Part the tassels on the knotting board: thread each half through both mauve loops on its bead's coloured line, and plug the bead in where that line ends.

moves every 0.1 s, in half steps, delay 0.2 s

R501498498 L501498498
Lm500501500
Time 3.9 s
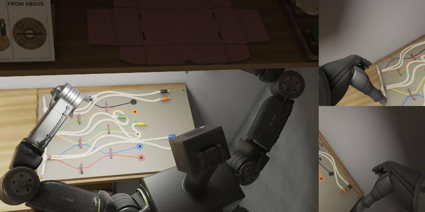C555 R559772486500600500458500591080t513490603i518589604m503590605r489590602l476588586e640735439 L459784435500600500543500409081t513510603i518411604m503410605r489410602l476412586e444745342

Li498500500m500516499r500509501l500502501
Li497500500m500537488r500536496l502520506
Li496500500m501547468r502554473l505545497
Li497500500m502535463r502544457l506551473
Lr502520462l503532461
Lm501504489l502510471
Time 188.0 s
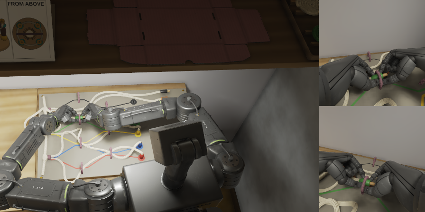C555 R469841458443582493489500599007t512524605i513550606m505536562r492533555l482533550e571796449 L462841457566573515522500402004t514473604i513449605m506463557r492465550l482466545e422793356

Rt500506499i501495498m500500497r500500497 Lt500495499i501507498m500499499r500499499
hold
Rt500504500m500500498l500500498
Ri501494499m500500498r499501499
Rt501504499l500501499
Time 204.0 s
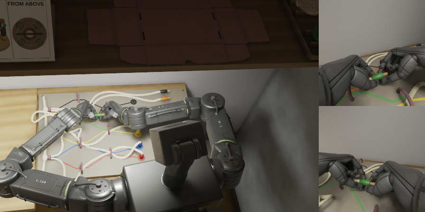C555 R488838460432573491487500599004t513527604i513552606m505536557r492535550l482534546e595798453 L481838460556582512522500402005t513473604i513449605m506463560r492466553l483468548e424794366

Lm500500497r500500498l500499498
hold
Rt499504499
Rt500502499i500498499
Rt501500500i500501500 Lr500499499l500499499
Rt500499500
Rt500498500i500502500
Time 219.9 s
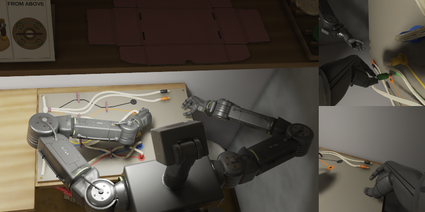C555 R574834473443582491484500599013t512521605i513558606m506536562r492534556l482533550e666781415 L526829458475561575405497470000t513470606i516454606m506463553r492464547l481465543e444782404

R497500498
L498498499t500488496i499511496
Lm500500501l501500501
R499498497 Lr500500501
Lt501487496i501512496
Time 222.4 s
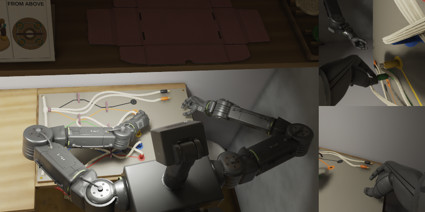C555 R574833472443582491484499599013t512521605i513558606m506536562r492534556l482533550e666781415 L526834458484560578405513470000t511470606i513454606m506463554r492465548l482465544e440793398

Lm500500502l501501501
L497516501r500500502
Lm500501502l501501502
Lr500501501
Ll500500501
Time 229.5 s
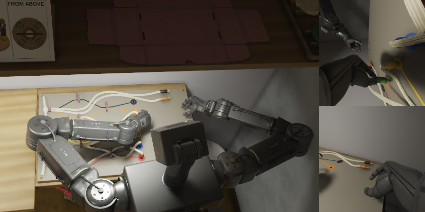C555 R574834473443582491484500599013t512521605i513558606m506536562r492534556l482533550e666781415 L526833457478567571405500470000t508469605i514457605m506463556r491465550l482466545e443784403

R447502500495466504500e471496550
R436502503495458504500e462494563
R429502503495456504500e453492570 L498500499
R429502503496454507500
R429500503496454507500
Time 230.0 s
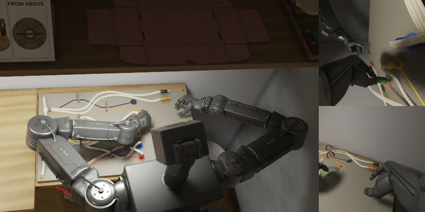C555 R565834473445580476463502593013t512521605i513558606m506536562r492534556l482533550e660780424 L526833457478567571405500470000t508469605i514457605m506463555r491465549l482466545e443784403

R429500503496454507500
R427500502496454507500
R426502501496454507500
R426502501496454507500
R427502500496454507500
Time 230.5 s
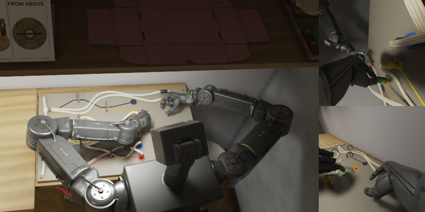C555 R551835473453577457435503576013t512521605i513558606m506536562r492534556l482533550e649783437 L526833457477567571405500470000t508469605i514457605m506463555r491465549l482466545e443784403

R427502500496454507500
R427502500496454507500e407534553
R425502499496454507500e403530548
R424502496496454507500e396528544
R433502489496460507500e406524536
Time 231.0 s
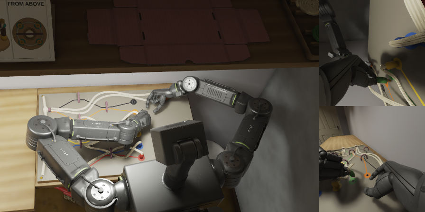C555 R536836473466573441414502551013t512521605i513558606m506536562r492534556l482533550e632790447 L526833457477567571405500470000t508469605i514457605m506463555r491465549l482466545e443784403

R446506481495470504500
R460506473498482503500
R475506467
R482508462500496500500
R488508461
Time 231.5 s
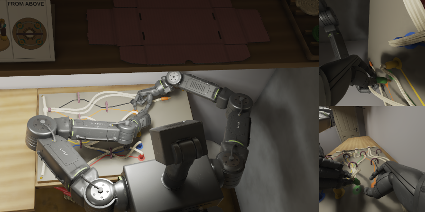C555 R526837468477571433405500532013t512521605i513558606m506536562r492534556l482533550e619793452 L526833457478567571405500470000t508469605i514457605m506463555r491465549l482466545e443784403

R488508461
R487508463
R490506469
hold
R497500489
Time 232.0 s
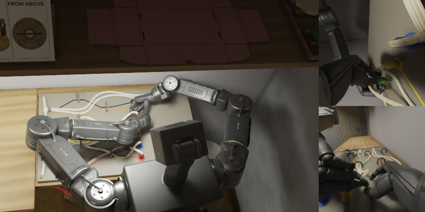C555 R523839462478571433405500532013t512521605i513558606m506536562r492534556l482533550e620794451 L526833457478567571405500470000t508469605i514457605m506463555r491465549l482466545e443784403

hold
Rt500506500i500493500
hold
Ri500493500
Rt500501499i500495499
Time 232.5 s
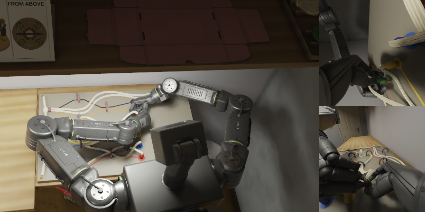C555 R523839461478571433405500532008t512524605i513553606m506536562r492534556l482533550e620794451 L526833457478567571405500470000t508469605i514457605m506463555r491465549l482466545e443784403

Rt501506498i501493498m500500499r500500499
R501500498t501511497i502489496m500500497r500500497l500500498
Rt501512497i501491497l501500498
Ri501492497m500500497
Rt501511497m500500497r500500498l501501498
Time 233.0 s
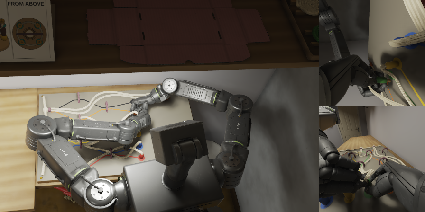C555 R523839461478571433405500532006t512525605i513550605m506537560r492534553l482533548e620794451 L526833457478567571405500470000t508469605i514457605m506463555r491465549l482466545e443784403

Rr500500498l500500498
hold
Rm500500497r499500498l500500498
hold
R502498497500496491500r500500498l500501498
R503500495500492479500m500500498r500501498 L501498494
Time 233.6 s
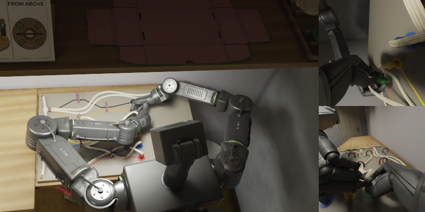C555 R523839461478571433405500532006t512525604i513550605m506537555r492534550l482534545e620794451 L526833457478567571405500470000t508469605i514457605m506463555r491465549l482466545e443784403

R504500493499490469500 L501500494
R502500492498488467500 L502500492
R502502492499488465500m500501499r500501499l500501499 L502500492
R504500493500488468500e454466515 L502500492
R503500495500490475500
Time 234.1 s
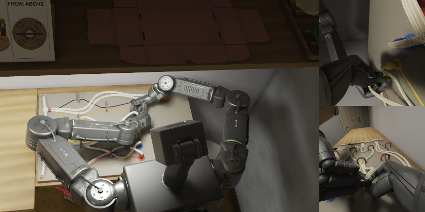C555 R524840460497573431405520525006t512525604i513551605m506537553r492535548l482535543e615789453 L526833456478567571405500470000t508469605i514457605m506463555r491465549l482466545e443785403

R502498497501494487500
hold
hold
hold
hold
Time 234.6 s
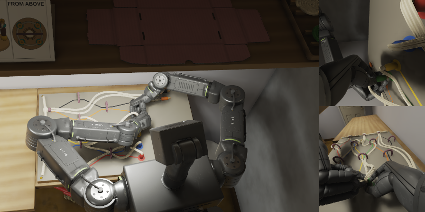C555 R525840459505573431406527522006t512526604i513551605m506538553r492535548l482535543e611786455 L527833456478567571405500470000t508469605i514457605m506463555r491465549l482466545e443785403

R502500497 L499500497
R502502497 L502502497
R502504497 L502504497
R502506497 L502506497
R502508497t503510497r500501499 L499508497
R501508498 L499508497
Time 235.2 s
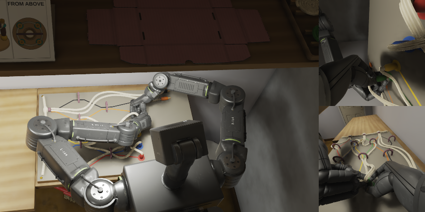C555 R525840459505573431406527522006t512526604i513551605m506538553r492535548l482535543e611786455 L527834456478567571405500470000t508469605i514457605m506463555r491465549l482466545e443785403

R499508497 L501508498
R501506498 L500508500
R501506498 Lt506487496i502510496
Lt506485496i502511496m500500499r500499499l500500499
Lt506484495i502512495m500500498r500499498
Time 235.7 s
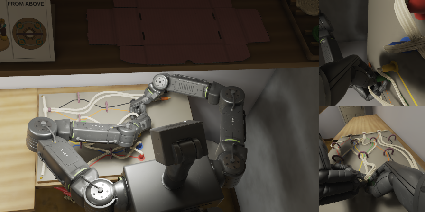C555 R525842459505573432406527522006t513525604i513551605m506538553r492536547l482535543e611787455 L527835455478567571405500470000t508470605i514457605m506463555r491465549l482466545e443787403

Lt505487496i501510496m500500499r500500499
R501502498 Lt506486496i502510496m500500501r500501501l500500501
Lt506487496
Lm500500502r500500502
R500504500 L498504503r500500501l501500501
R499504502 L497506505m500501502r500500501
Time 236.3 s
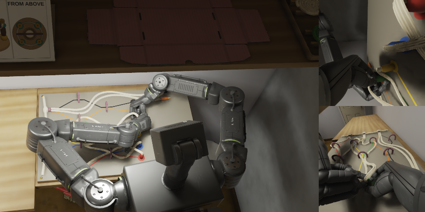C555 R525842459505573432406527522006t513525604i513551605m506538553r492536547l482535543e610787455 L527835456478567571405500470000t508470605i515458605m506463556r492465550l482466545e443787403

R499506502 L496510507
hold
R500504500t500510498 Li501509497
L497506501
hold
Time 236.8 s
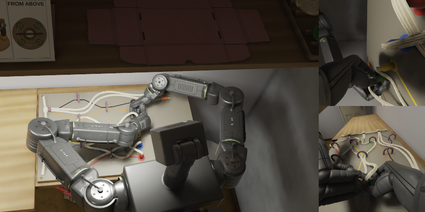C555 R525843460505573431406527522006t513525604i513551605m506538553r492536547l482535543e610788455 L526836456478567571405500470000t508471605i515458605m506464557r492465550l482466545e443787403

Lt505485496
Lt506484495i502510496
Rt500508498i501493498 Lt506482495i502511495m500499499r500500499
Rt500503499i500498499 Li501511495m500499498l500500499
Rt500499500i500501500 Lt505486496i497507497m500500499
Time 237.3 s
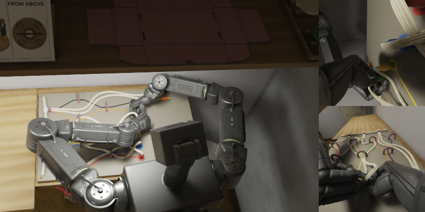C555 R525843460505573432406527522006t513526605i513551605m506538553r492536547l482535543e610788455 L526836456478567571405500470000t508470605i518460605m506463557r492465550l482466545e443787403

Rt500499500i500501500 Ll500501500
Rt500498500i500502500 Lm500500501r500500501l500500501
Rt500497500 Lt506488497i502508497
Rt500496500i499504500 Lt506487496i502509496m500500499r500500499
Ri499504500 Lt506486495i501510495l500500499
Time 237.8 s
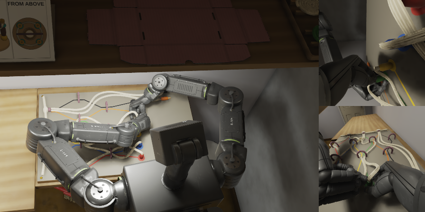C555 R525843460505573431406527522009t513523605i513553605m506538553r492536547l482535543e610788455 L526837456478567571405500470000t508465604i516462604m506463556r492465550l482466545e443787403

Ri500504500 Lt505486495i500511494
Ri500504500 Lt506485495i502511494m500499499r500499499l500499498
Lt507484495i502512494m500499498r500499499
Lr500499498
R502498501
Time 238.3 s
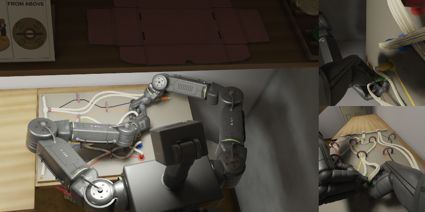C555 R525843460505573432406527522014t513520605i513556605m506538553r492536547l482535543e610788455 L526837456478567571405500470000t507462604i515463603m506462554r492464548l482465544e443787403

R501494514i499502501 Lt507484494m500500499l500500499
R499490530
R506486542502506504500
R513480546505512507500t500501500i500499500m500499504r500499503l500499503
R527476541508522514500m500500505
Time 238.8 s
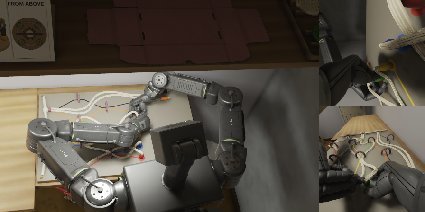C555 R525841465504573432406527523015t513520605i512558606m506538553r492536547l482535543e609788455 L526837456478567571405500470000t507462604i515463603m506462553r492464547l481465543e443787403

R541474533510530519500m500500505r500498506l500498505e573490484
R552474525510536522500m500498504r500500503l500500503
R557474521512540523500m500499504r500500503l500500502
R559476518513542521500r500500502l500500501
R561478514512542519500l500500501
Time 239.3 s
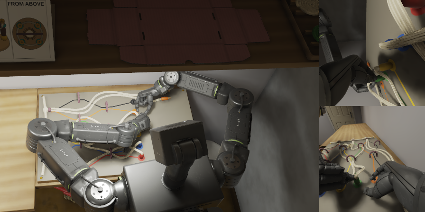C555 R533837472479577439411512545013t513521605i512558606m506536560r492535553l482534548e623786451 L526837456478567571405500470000t507462604i515463603m506462553r492464547l481465543e443787403

R566482510511544513500m499501502r500499502l501499502
R570486506508544509500
R573490500507546504500
R575494494506546501500
R577496491504546498500e568464445
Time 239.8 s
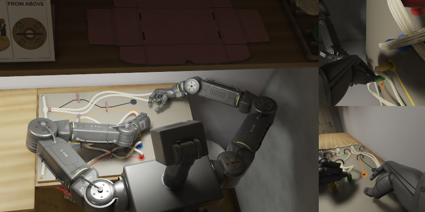C555 R544834474458578453427502568013t513521605i512558606m505537562r492534555l482533550e642783442 L526837456478567571405500470000t507462604i515463603m506462553r492464547l481465543e443787403

R577498491502546497500
R575498490502546497500
R575500490502546497500
R574498487503546495500
R573498489503548495500
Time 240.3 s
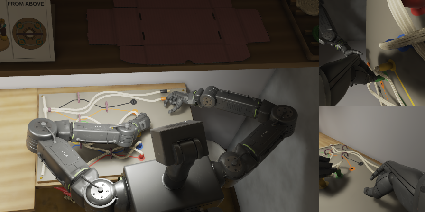C555 R561834473447580473456501590013t513521605i512558606m505537562r492534555l482533550e656778429 L526837456478567571405500470000t507462604i515463603m506462553r492464547l481465543e443787403

R570498490503546495500
R564498493502542497500
R544500495502528497500
R524500498501516498500
hold
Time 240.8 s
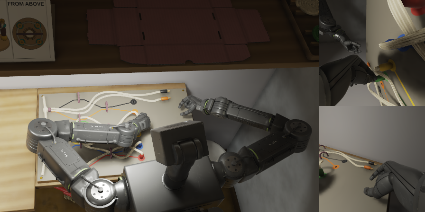C555 R574834472444582490482500598013t513521605i512558606m505537562r492534555l482533550e665779416 L526837456478567571405500470000t507462604i515463603m506462553r492464547l481465543e443787403

hold
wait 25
L500498500
L502494497t507488496i502509496m500501500r500500501l500500501
L502488492t506500499i499497500m500502503r500500503l501502502
L505478487498500499500t506513501i498484502m500501507r500502506l501503504
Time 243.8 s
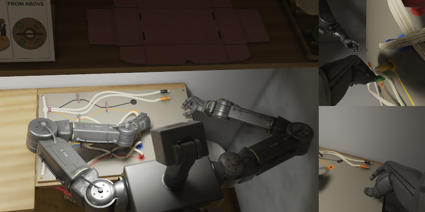C555 R574834472444582491484500599013t513521605i512558606m505537562r492534555l482533550e665780415 L526837456478567571405500470000t507462604i515463603m506462554r492464547l481465543e443787403

L505470482493498496500t506516501i498480502m500501505r500502507l501501504e500472504
L506466485483496490500t506515500i498482501m500500505l500500503
L505468491469492485500t502508500m500500502l500500502
L504470498463488481500t500503500m500500502r500500501
L502474504458488481500m500500502l500500501
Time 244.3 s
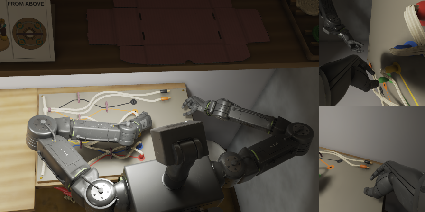C555 R574834473444582491484500599013t513521605i512558606m505537562r492534555l482533550e666780415 L527832454479573565405501468012t513478604i513444605m506464561r492466555l482467548e443782403

R499498497 L502478504456488480500l500500502
L501478505456488480500t500499500
L501480505457486478500
L501480505457486478500
L501482505457484478500
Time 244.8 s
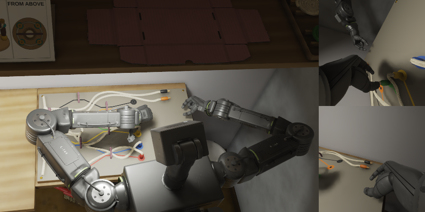C555 R575834472444582491484500599013t513521605i512558606m505537562r492534555l482533550e666780415 L528828454487593536409504458013t513478605i513443605m506464563r492466555l482467550e444774404

L500484507457482478500e505482503
Re498498503 L501486505460480477500
L501490505463476476500
L501492505467472477500
L501496503469468478500
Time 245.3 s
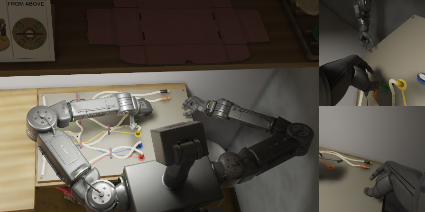C555 R575834473444582491484500599013t513521605i512558606m505537562r492534555l482533550e666780415 L529825455498600510416504446012t513478605i513443605m506464563r492466555l482467550e445771404

L501498503473464478500
L501502503477460480500
L501506503480458482500
L499508502484456484500
L500510500489454487500
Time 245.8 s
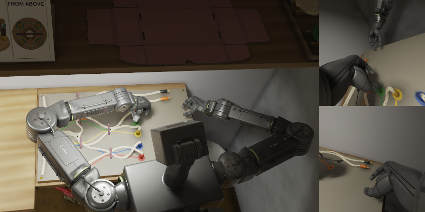C555 R574834472444582491484500599013t513521605i512558606m505537562r492534555l482533550e666780415 L530826456515598491435503424012t513478605i513443605m506464563r492466555l482467550e444774404

L500510500491452488500
L501512498494452490500
L501512498496452491500
L502514497498452492500
L503514499498450492500
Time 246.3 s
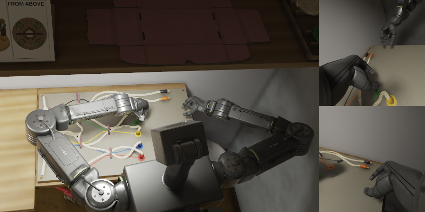C555 R574834472444582491484500599013t513521605i512558606m505537562r492534555l482533550e666780415 L531828456525596493463503407012t513478605i513443605m506464563r492466555l482467550e443777404

L504516498498450492500e515526511
L501516498498450492500e515526511
L501518498498450492500e518526513
L501522498497452494500e519528515
L502528497497458494500
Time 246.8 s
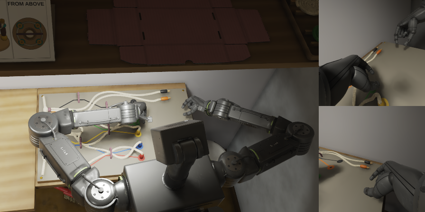C555 R574834472444582491484500599013t513521605i512558606m505537562r492534555l482533550e665779415 L531831457531595500494502400012t513478605i513443605m506464563r492466555l482467550e445783405

L502534497499468495500
L501536498499480497500
L499534497
L499530497
L499526497
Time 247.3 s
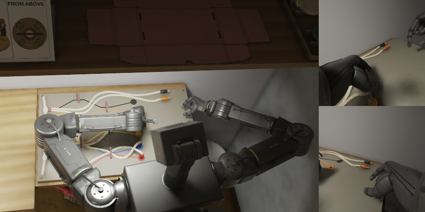C555 R575834472444582491484500599013t513521605i512558606m505537562r492534555l482533550e666780415 L532838457534594506516500401012t513478605i513443605m506464563r492466555l482467550e449789407

L499526497
L499528497498500499500r500500501
L499530497m499500500
L499530497
L499526497
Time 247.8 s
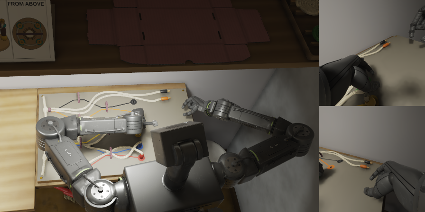C555 R575834472444582491484500599013t513521605i512558606m505537562r492534555l482533550e666780415 L532841457533594507516501401012t513478605i513443605m505464562r492466555l482467550e449792407

hold
hold
Lm500499502r499500502
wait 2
R503492518 L502498497m501499502
R508486539e493488512 L502474501r500501503e499482502
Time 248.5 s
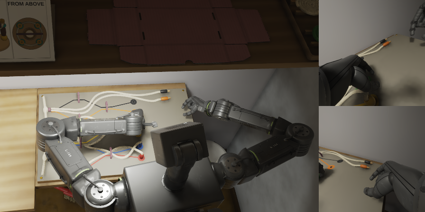C555 R574834472444582491484500599013t513521605i512558606m505537562r492534555l482533550e665780415 L531842457532594507516502401012t513478605i513443605m505464561r491466555l482467550e449792407

R513478565 L504442509498500492500e496464502
R519470580 L507418525500498488500e499452506
R523466589502500501500 L516410548503496483500
R525466590 L526426572503494479500r500500499
R521470581 L535454592505492475500m500500499
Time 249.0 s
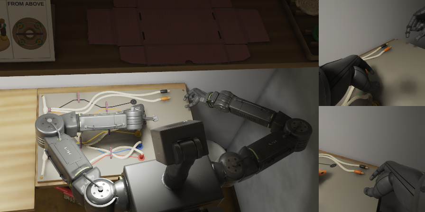C555 R577830485444582490484501599013t513521605i512558606m505537562r492534555l482533550e663778419 L533832461537593507518500402013t513478605i513443605m506463563r491467558l482467550e449786408

R515476566 L539478605505492475500
R508484542 L542500607507492476500r500499499
L542512604506494478500e562526533
L536516590505494482500
L530516572505494487500
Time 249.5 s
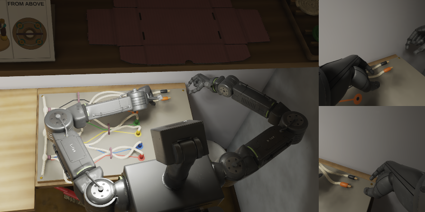C555 R580826498443582490484500599013t513521605i512558606m505537562r492534555l482533550e660776424 L541827481551585511522499403013t513478605i513443605m506463562r491466556l482467550e459788414

L518510545505496491500
hold
hold
hold
L499500497
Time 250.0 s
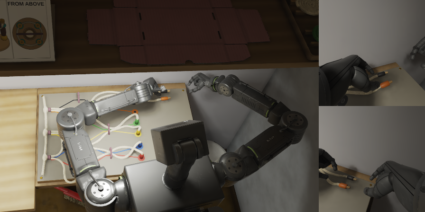C555 R580825498443582491484500599013t513521605i512558606m505537562r492534555l482533550e660776424 L545829491556582514524500403013t513478605i513443605m506463562r491466556l482467550e465791417

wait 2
L511518501
L521536503500502500500
L529550502
L527552501500500500500
L521546500500496500500
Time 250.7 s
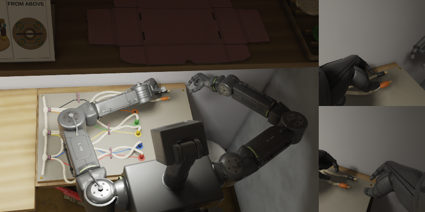C555 R580825498443582491484500599013t513521605i512558606m505537562r492534555l482533550e660776424 L547832492556582514524500403013t513478605i513443605m506463562r491466556l482467550e468794418

L512540500500494500500e523518504
L508534498500494500500e520518502
L505530499500494500500e516516500
L504522498500494500500
hold
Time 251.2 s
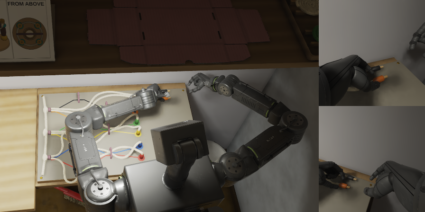C555 R580825498443582491484500599013t513521605i512558606m505537562r492534555l482533550e660776424 L551841493555582515526500404013t513478605i513443605m506463562r491466556l482467550e472799418

hold
Lt500497500i500503500
Lt500495500i500505500
Li500505500
Lt499494500i500505500
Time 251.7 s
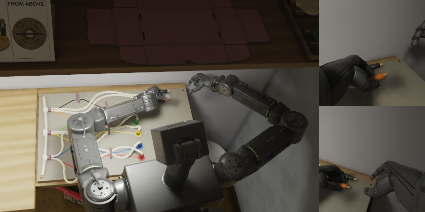C555 R580825498443582491484500599013t513521605i512558606m505537562r492534555l482533550e660776424 L551844493555582516528500404011t513477605i513444605m506463562r491466556l482467550e473800418

Lt499494500i500505500
Lt499498499i500502499
Lt500494498i501506498m499500499r500500498l501500499
Lt500492497i501508497m500500497l501500498
Lt500493498i501505499r500500497
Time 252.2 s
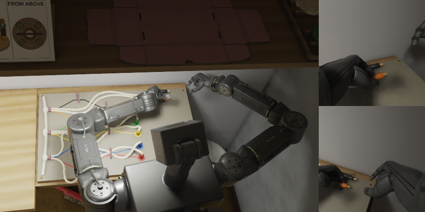C555 R580825498443582491484500599013t513521605i512558606m505537562r492534555l482533550e660776424 L551844493555582516528500404006t513474605i513448605m506463562r491466556l482467550e473800418

Lt500495498m500500497l500500498
Lm500500497r500500498
Lr500499498l500499498
hold
hold
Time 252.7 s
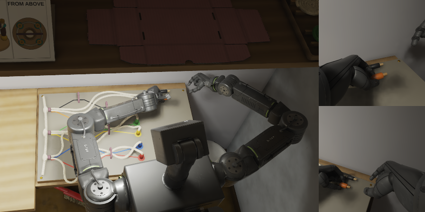C555 R580825498443582491484500599013t513521605i512558606m505537562r492534555l482533550e660776424 L551844493555582516529500404005t513474604i513449605m506463558r491466552l482467547e473800418

L495480497
L489460496
L480438495500502500500
L473424494500504500500e469454501
L460406493500508500500e456442496
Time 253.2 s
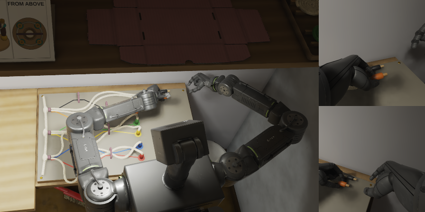C555 R580825498443582491484500599013t513521605i512558606m505537562r492534555l482533550e660776424 L550839492555582516528500404005t513473604i513449606m506463557r491466551l482466546e471797418

L447392493500512500500e446434490
L436382491501514498500t500494499i500505498r500500499e440430484
Re499500502 L430378490502514497500t501493499i501507498m500500499e434436474
L424378489502512492500t501491498m500500498r500499498l500500499e432442466
L418380486501510489500t501490498i501508498l500499498e432448461
